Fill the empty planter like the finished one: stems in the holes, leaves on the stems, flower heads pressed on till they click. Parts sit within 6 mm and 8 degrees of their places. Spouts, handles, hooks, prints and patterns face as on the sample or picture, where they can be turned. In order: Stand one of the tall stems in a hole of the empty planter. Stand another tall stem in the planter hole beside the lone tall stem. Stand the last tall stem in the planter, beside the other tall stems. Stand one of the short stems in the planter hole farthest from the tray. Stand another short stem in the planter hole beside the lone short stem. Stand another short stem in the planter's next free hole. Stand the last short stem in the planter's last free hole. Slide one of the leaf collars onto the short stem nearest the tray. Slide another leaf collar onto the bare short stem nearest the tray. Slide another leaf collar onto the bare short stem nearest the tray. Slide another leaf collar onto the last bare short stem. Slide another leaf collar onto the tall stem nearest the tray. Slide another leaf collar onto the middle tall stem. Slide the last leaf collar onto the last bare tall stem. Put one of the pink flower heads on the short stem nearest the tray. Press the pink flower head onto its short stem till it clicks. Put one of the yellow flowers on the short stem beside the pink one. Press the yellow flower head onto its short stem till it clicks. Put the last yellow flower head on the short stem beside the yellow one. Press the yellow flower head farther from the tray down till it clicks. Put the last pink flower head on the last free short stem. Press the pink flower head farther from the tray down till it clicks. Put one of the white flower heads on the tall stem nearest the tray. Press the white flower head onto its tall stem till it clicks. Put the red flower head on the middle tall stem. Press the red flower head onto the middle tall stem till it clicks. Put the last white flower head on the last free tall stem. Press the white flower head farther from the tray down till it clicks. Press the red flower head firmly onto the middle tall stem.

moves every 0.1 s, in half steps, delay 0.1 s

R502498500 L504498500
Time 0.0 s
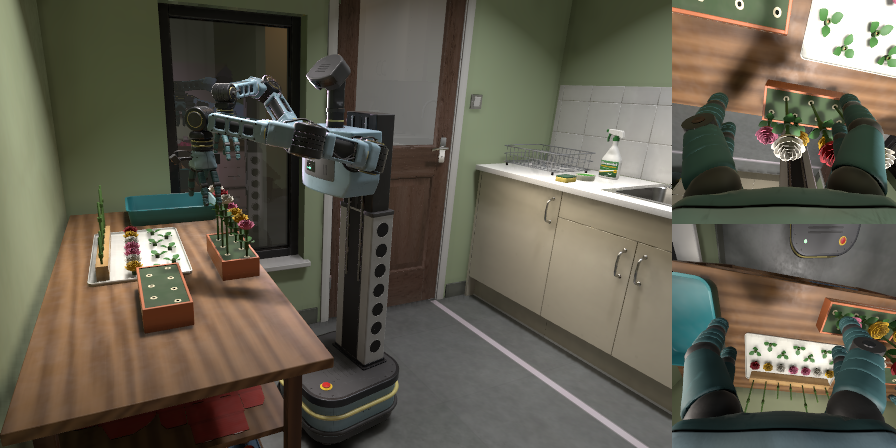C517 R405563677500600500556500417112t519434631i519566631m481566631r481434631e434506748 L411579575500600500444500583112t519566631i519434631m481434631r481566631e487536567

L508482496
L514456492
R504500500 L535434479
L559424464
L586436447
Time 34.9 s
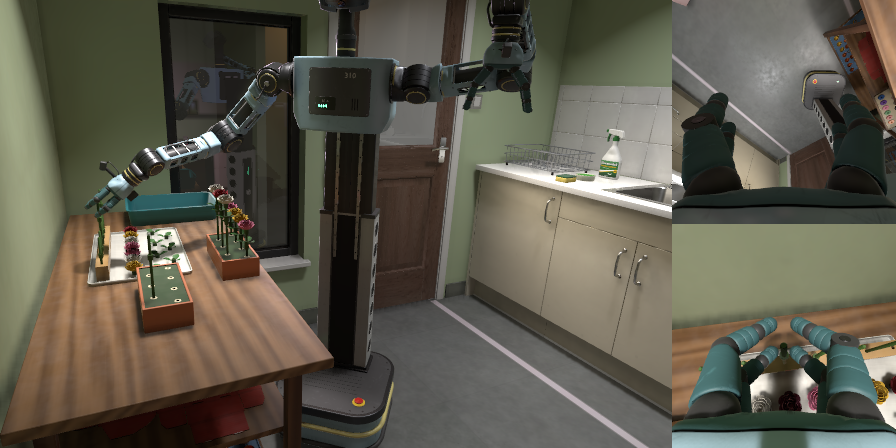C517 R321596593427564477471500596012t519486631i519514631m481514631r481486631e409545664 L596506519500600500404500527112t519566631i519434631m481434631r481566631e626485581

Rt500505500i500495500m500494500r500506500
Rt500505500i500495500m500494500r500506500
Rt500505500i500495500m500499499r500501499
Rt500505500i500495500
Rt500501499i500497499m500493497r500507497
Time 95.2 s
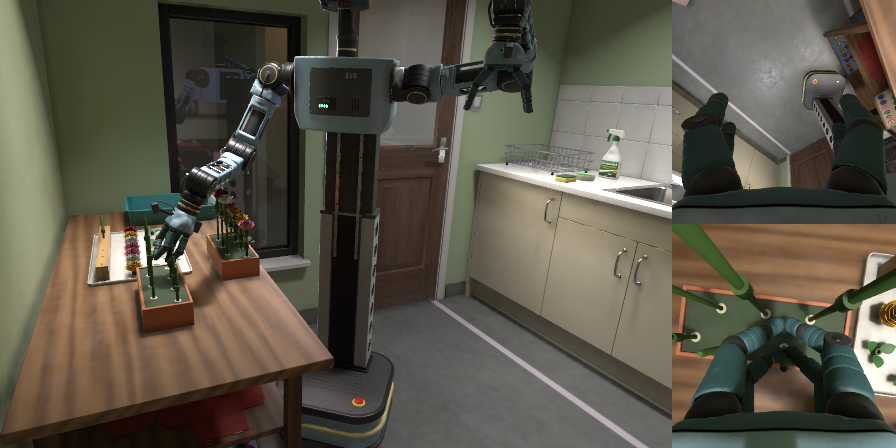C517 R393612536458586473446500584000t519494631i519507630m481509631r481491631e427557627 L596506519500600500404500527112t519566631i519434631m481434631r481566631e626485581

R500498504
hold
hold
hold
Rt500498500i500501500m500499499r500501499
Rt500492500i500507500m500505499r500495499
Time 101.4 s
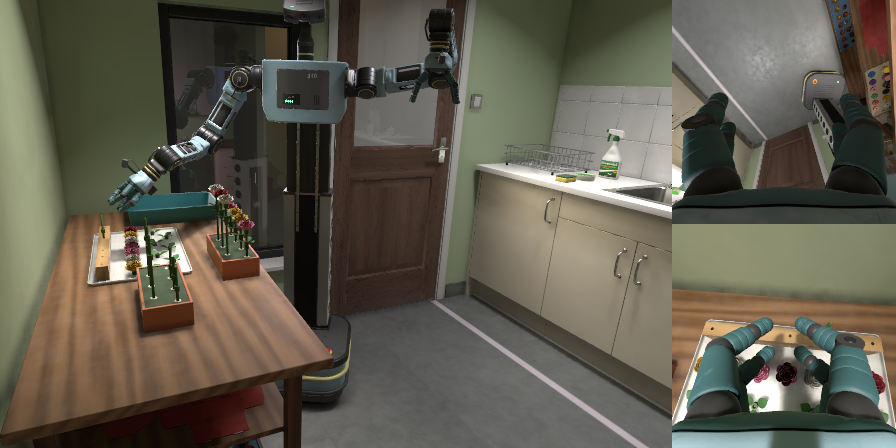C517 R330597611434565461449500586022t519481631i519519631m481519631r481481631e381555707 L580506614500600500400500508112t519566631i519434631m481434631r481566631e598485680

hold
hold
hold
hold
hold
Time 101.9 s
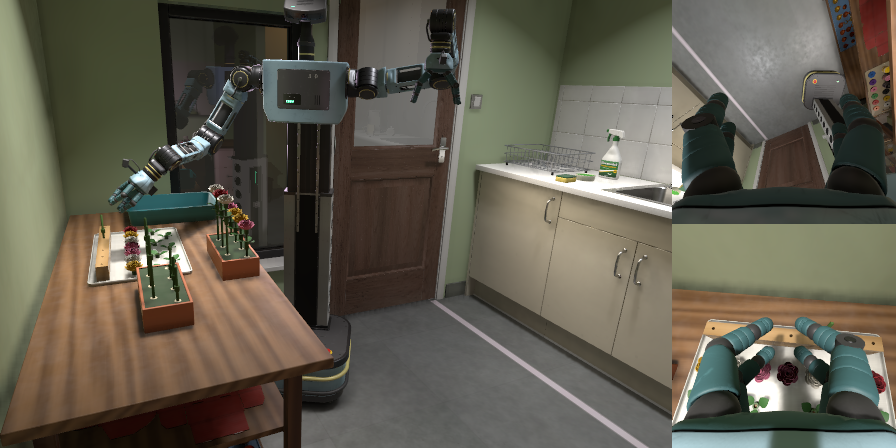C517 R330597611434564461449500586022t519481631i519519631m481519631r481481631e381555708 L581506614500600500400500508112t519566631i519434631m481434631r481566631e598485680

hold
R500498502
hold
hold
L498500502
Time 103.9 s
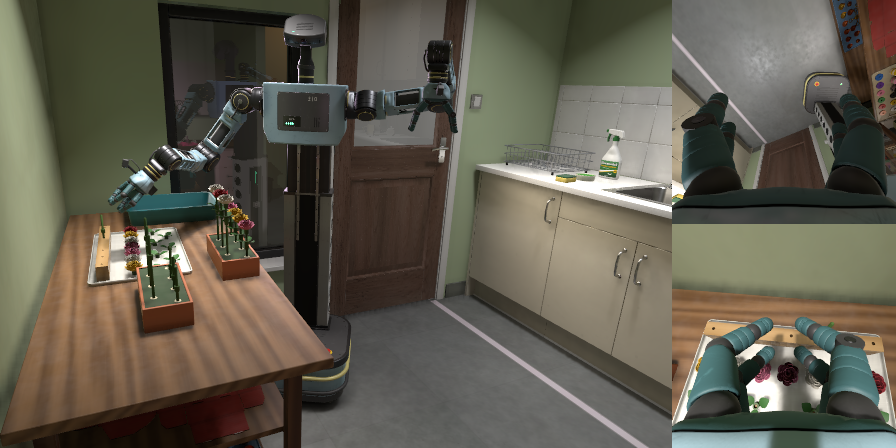C517 R330597611434564461449500586022t519481631i519519631m481519631r481481631e376573708 L581529613500600500400500508112t519566631i519434631m481434631r481566631e598507680

Re490538490 L500540502e498542496
Re492530492 L498532502e498536498
R500500502e494524492 L498526504e500528498
Re496516494 L500520504e500520498
L500514504e500512500
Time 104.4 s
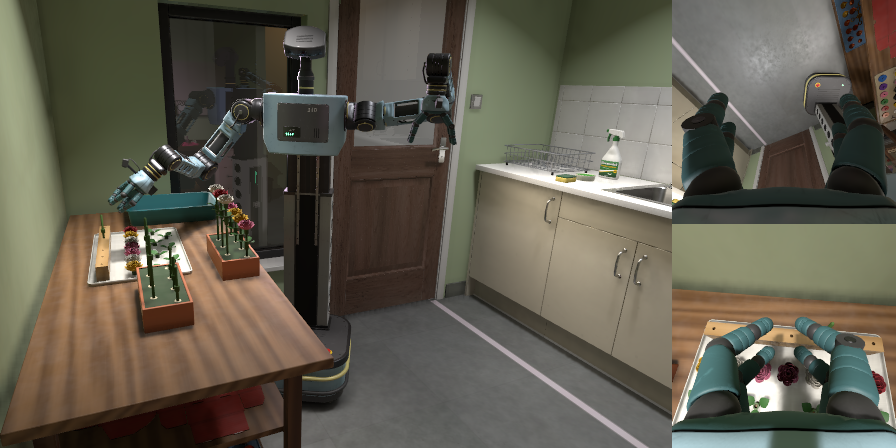C517 R330597611434565461449500586022t519481631i519519631m481519631r481481631e374581706 L581537613500600500400500508112t519566631i519434631m481434631r481566631e598516680

L500506502e500508500
Le500504500
hold
hold
R467500517500504500500
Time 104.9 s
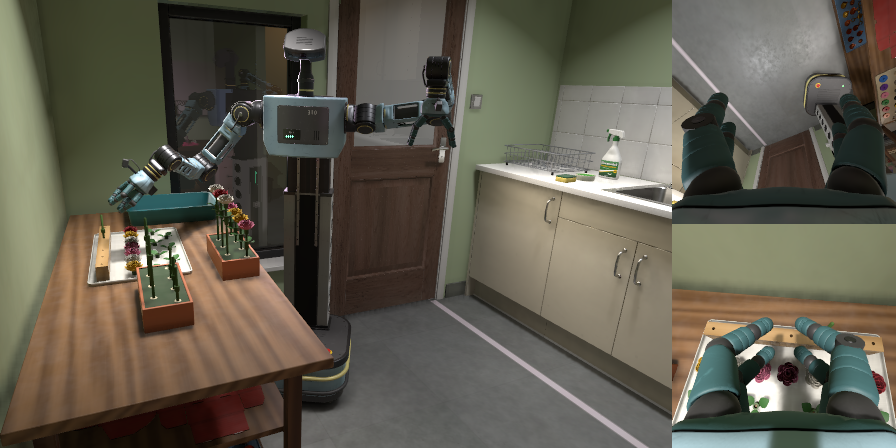C517 R330597611434564461449500586022t519481631i519519631m481519631r481481631e374582706 L581539613500600500400500508112t519566631i519434631m481434631r481566631e598517680

R435498534500508500500
R404498549500512500500e481486519
R396502553500516500500e479484517
R413510545500514500500e486488514
R437518532500510500500e492494510
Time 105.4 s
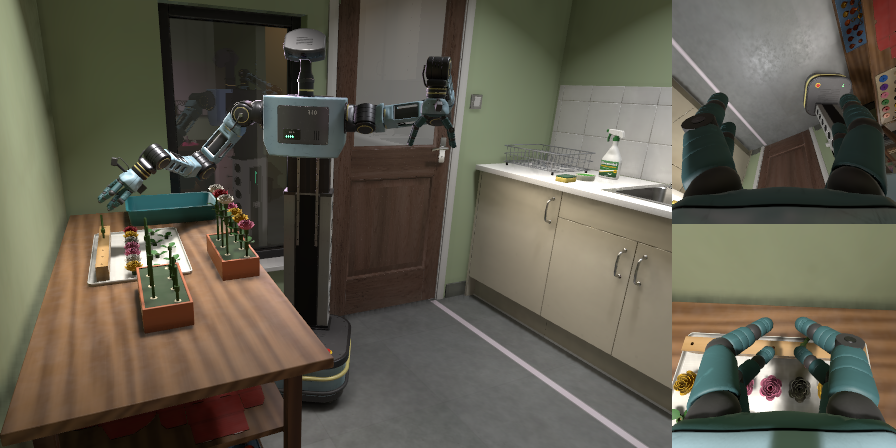C517 R317597618432565465455500589022t519481631i519519631m481519631r481481631e371580709 L581539613500600500400500508112t519566631i519434631m481434631r481566631e598517680

R467516519
R486510510
hold
hold
hold
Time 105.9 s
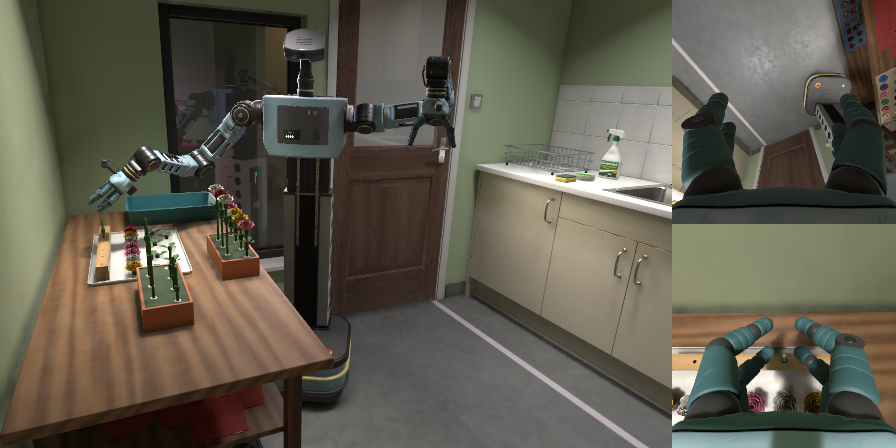C517 R308600622431565468458500591022t519481631i519519631m481519631r481481631e370579710 L581539613500600500400500508112t519566631i519434631m481434631r481566631e598518679

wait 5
R500518502498500502500
R500536502
R502556502
R502562502
R500560502e512508500
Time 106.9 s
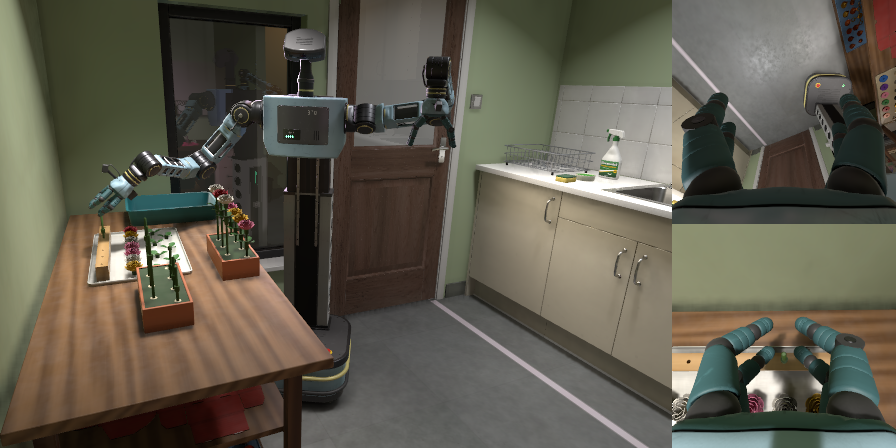C517 R308605622430564468458500591022t519481631i519519631m481519631r481481631e372581711 L581539613500600500400500508112t519566631i519434631m481434631r481566631e598518679

R500550502t500504500i500495500m500495500r500505500e508506498
R500534502e504502498
R502520502t500504500i500495500
Rt500504500i500495500m500495500r500505500
Rt500504500i500495500m500495500r500505500
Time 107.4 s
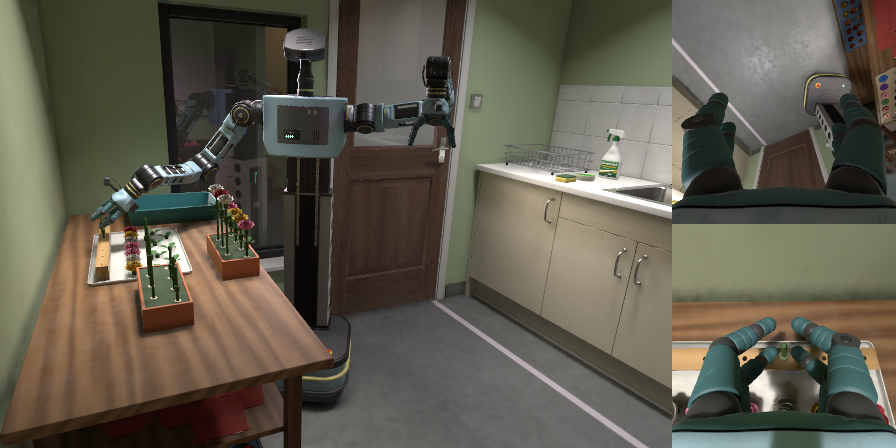C517 R308615622430564468458500591014t519485631i519515631m481515631r481485631e374582711 L581539613500600500400500508112t519566631i519434631m481434631r481566631e598517680

Rt500504500i500495500r500505500
Rt500504500i500495500m500495500r500505500
Rt500504500i500495500m500495500r500505500
Rt500504500i500495500m500500499r500500499
Rt500504500i500496500m500501499r500500499
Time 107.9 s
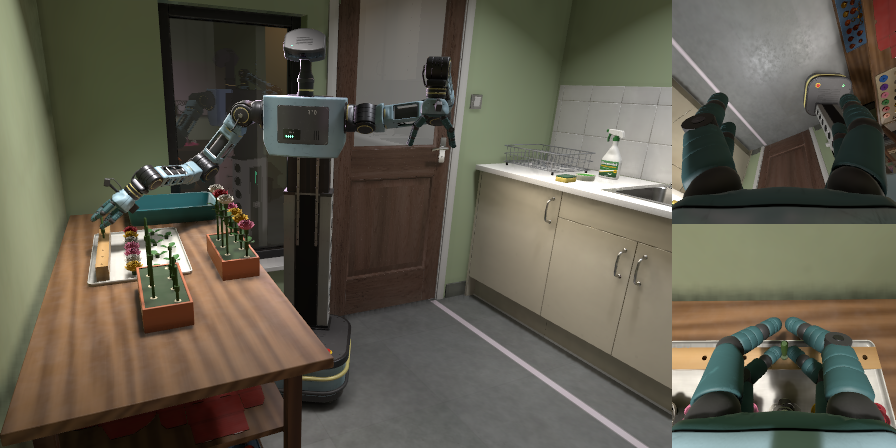C517 R308615622430564468458500591001t519491631i519508631m481511632r481490632e374582711 L581539613500600500400500508112t519566631i519434631m481434631r481566631e598517680

Rt500501500i500498499m500496499r500504499
Rt500501499i500497498m500494499r500506499
Rt500501499i500496498m500493499r500506499
hold
R500496502
R500482502i500497499
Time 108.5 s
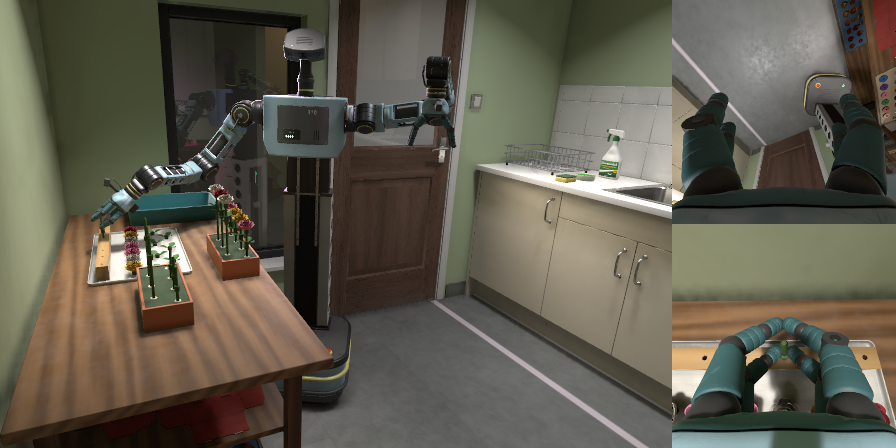C517 R308615622430564468458500591000t519492631i519506631m481510632r481490632e374582711 L581539613500600500400500508112t519566631i519434631m481434631r481566631e598517680

R498462502
R500440502
R502426498e482486495
R521430483500498500500e484488486
R541444463500492500500e491492478
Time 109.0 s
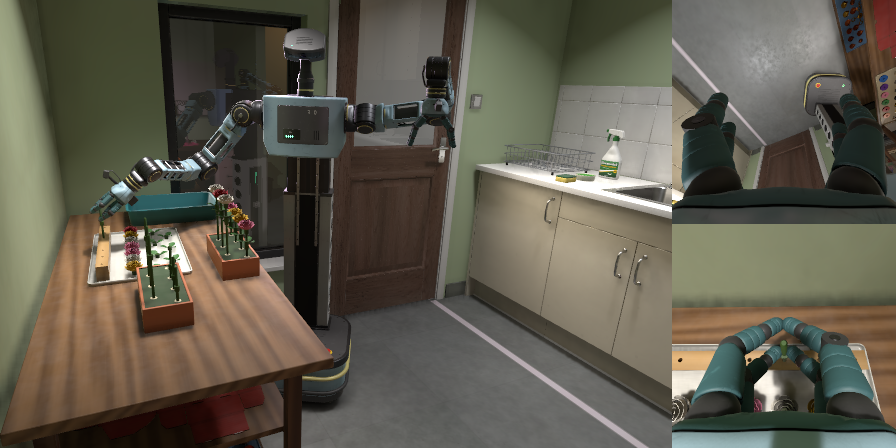C517 R308607622430564468458500591000t519492631i519506631m481510632r481490632e372581711 L581539613500600500400500508112t519566631i519434631m481434631r481566631e598517680

R568460440500478500500e497496472
R584470427500466500500e499498474
R590478423500458500500e499498478
R588482425500454500500e497496482
R584484431500450500500e494492486
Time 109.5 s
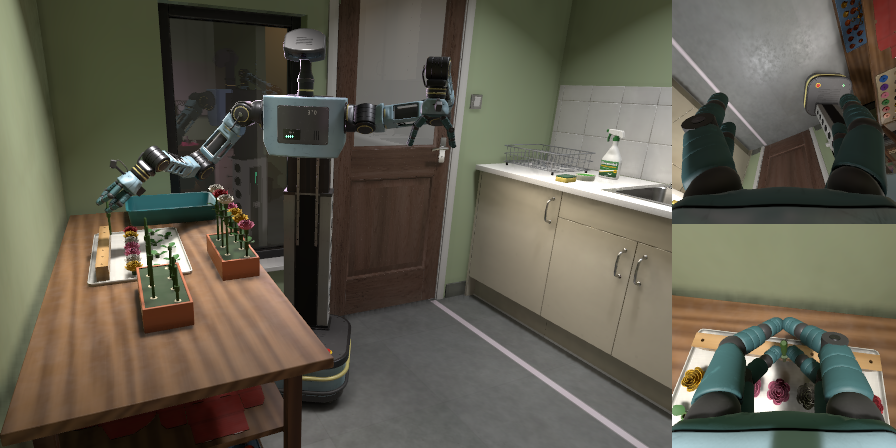C517 R322598609436564457444500583000t519492631i519506631m481510632r481490632e371580706 L581539613500600500400500508112t519566631i519434631m481434631r481566631e598517679

R580486436500450500500e492490488
R576488440498450498500e490490488
R574488442498450498500e488488486
R572490444498450498500
R570490444500450500500
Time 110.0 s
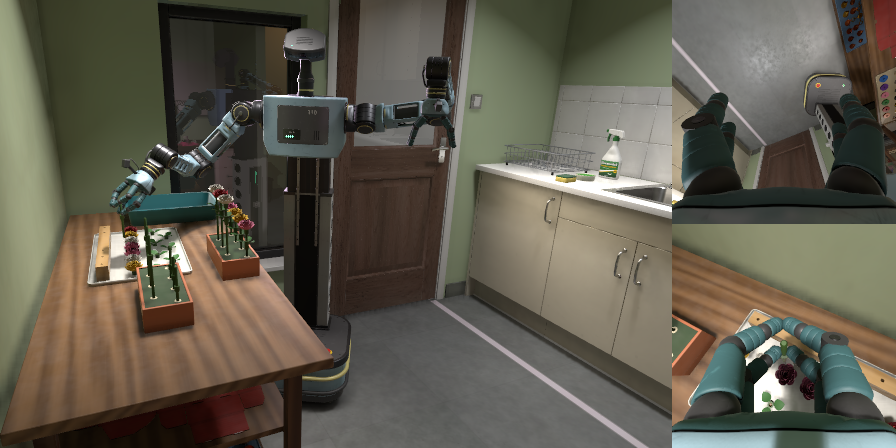C517 R340595594455564438418500558000t519492631i519506631m481510632r481490632e369578703 L581539613500600500400500508112t519566631i519434631m481434631r481566631e598517680

R570492446500450500500
R570492444500450500500
R570496444498450498500
R572498442498450498500
R574500440498450498500
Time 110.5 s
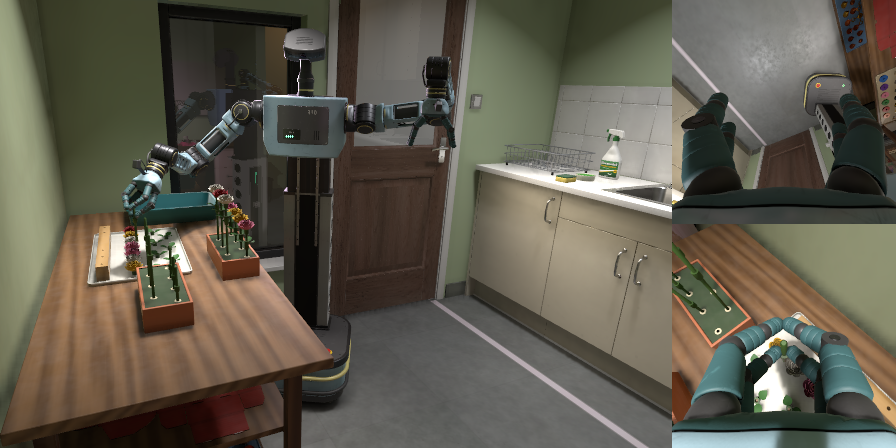C517 R354593583477564427404499529000t519492631i519506631m481510632r481490632e368575697 L581539613500600500400500508112t519566631i519434631m481434631r481566631e598517680

R576502436500450498500
R580506430500450498500
R584510425500452498500
R588516421498454500500
R586522421498460500500
